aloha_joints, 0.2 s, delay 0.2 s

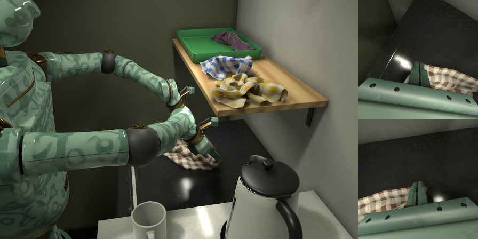R joints 90 -3 -107 60 -147 65 59, 650 52 50, 64 7 -77, 12 -99 1, 2. L joints 86 43 -94 92 75 -78 -86, 612 261 55, 47 10 -87, 23 -97 1, 2. Torso joints 323. Base. Camera 348 -768 679, 18 86 -48, 98 -21 -1
[1.500, 0.755, -1.642, 1.597, 1.316, -1.366, -1.506, 0.02, 1.569, -0.053, -1.876, 1.055, -2.567, 1.132, 1.027, 0.02, 0.323, 0.000, 0.000, 0.000]

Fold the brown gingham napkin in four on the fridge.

[1.575, 0.800, -1.639, 1.822, 1.336, -1.501, -1.377, 0.00, 1.748, 0.083, -1.947, 1.433, -2.607, 1.296, 1.223, 0.04, 0.322, 0.000, 0.000, 0.000]
